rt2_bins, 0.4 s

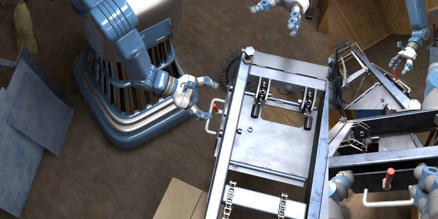R 510 23 826, 63 68 -38, 67 -72 -17, 80, tips 0 -52 119, 15 50 120, -16 50 120. L 459 270 1028, 26 -96 -8, -92 -22 -32, 115, tips 0 72 116, 15 -71 117, -15 -71 117. Camera 1036 -432 2314, -35 20 -92, 51 86 -1

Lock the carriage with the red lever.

0 100 98 165 128 128 128 33 128 127 128 128 128 128 128 128 128 128 128 128 128 128 128 0 128 128 128 128 128 128 128 128 128
